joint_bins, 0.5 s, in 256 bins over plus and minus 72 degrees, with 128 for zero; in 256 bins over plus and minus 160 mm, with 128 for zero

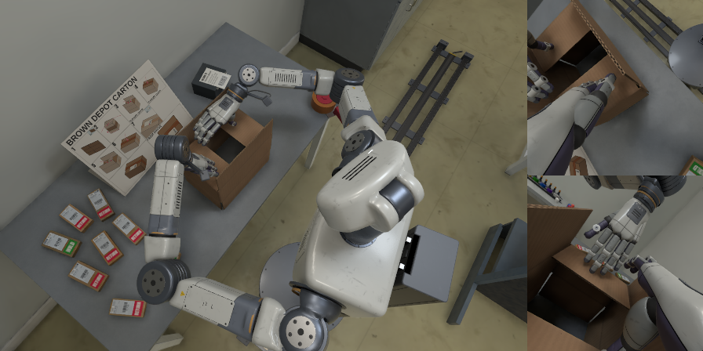R joints 35 61 -37 96 122 -59 -66, 518 -236 228, 12 41 -90, 24 87 43, 96, tips 15 -36 106, 21 130 107, 4 131 108, -13 131 104, -30 123 86. L joints 75 7 -71 81 78 -97 -34, 510 -37 246, 12 45 -89, 23 85 47, 29, tips 55 -104 74, 27 -141 100, 4 -155 100, -18 -145 97, -39 -121 88. Torso joints 754. Base. Camera 174 244 1227, 13 -37 -92, -92 -40 3

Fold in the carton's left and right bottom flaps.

137 127 119 131 112 126 141 255 128 128 128 128 128 128 128 128 128 128 128 128 128 128 128 118 156 150 162 138 147 131 78 128 128 128 128 128 128 129 129 129 128 128 128 128 128 128 128 128 128 128
